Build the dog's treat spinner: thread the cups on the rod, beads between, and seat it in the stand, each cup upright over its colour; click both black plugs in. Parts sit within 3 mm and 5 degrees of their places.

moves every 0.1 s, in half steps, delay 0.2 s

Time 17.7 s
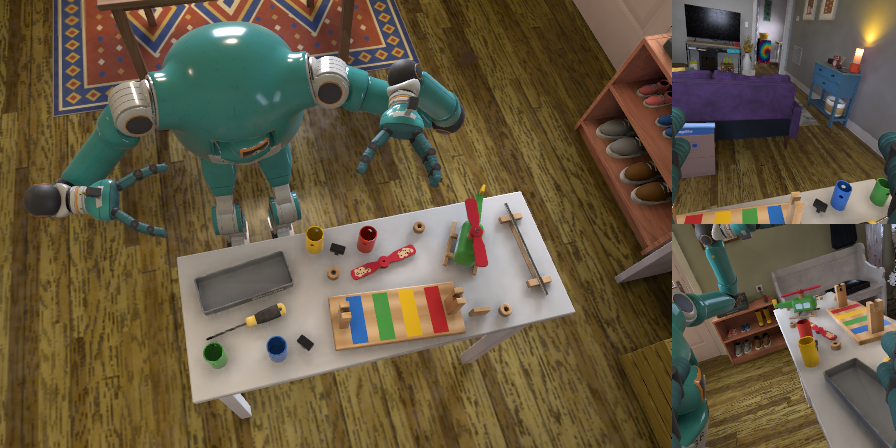C564 R413752382599510508506522403126t500425646i512574647m488574647e336807416 L538715381489507401401492510126t500575645i512426647m488426647e585769461

hold
R500496500e493492503 L500494500
R499484502e483472510 L499482502e501482508
R499468502e478452514 L499468504498500499500e501466513
R499456502498500499500e479442512 L499454504e500454514
R502446501e480436508 L500446503e501442513
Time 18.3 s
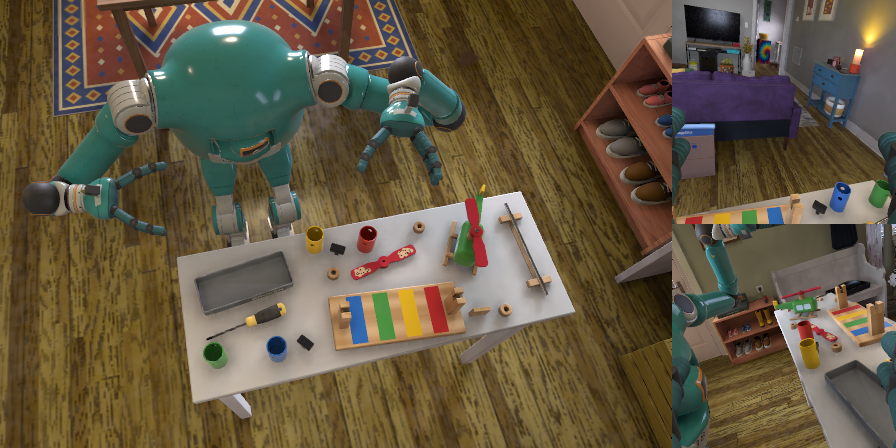C564 R413749383599510508506522403126t500425646i512574647m488574647e334805417 L538712382489507401401492510126t500575645i512426647m488426647e585767461

R500444500e484434506 L499442502500500500500e501440513
R499452502e491444509 L499452502e498450513
R499454502497500500500e493448510 L500454503497500500500e498454513
R500456500e494450508 L500456503e498456513
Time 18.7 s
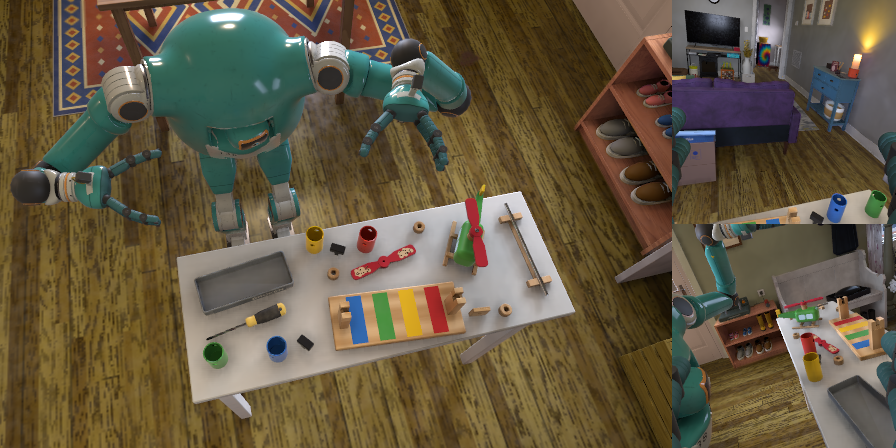C564 R413738383599510508506521402126t500425646i512574647m488574647e330791418 L538700382489506401401493510126t500575645i512426647m488426647e586755464

R500460500e496450509 L499458502e496454512
R500462500e498454513 L500462500e495458514
R500460500e498450513 L500460500e494454518
R500460500e497448515 L500460500e495452521
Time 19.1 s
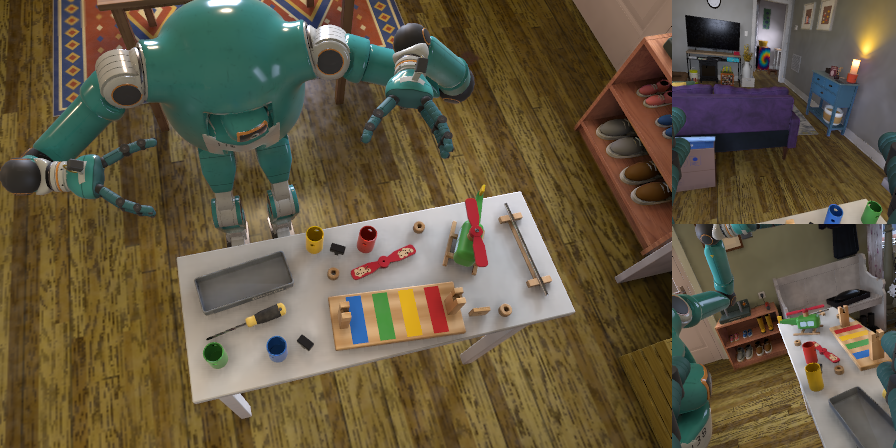C564 R412728383599510508506520402126t500425646i512574647m488574647e329780420 L538690383489505401401493510126t500575645i512426647m488426647e585745467

R500464500e497450518 L501466498503500500500e494456523
R500478497503502500500e501456523 L502482494e491464526
R502494494504502501500e500472520 L503498490503500500500e494480523
R502506494e499490509 L503510490504500501500
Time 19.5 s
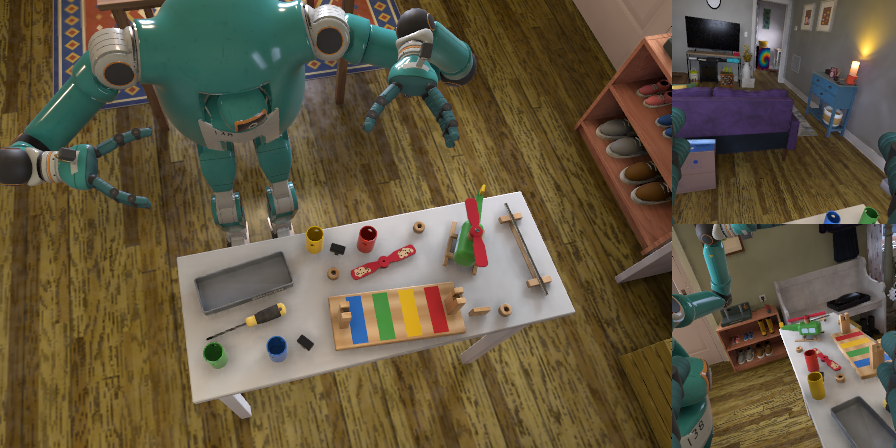C564 R412720383599510508506520402126t500425646i512574647m488574647e328768423 L538682383489506401401493510126t500575645i512426647m488426647e584735471

R501506498502500501500 L502508494
hold
hold
hold
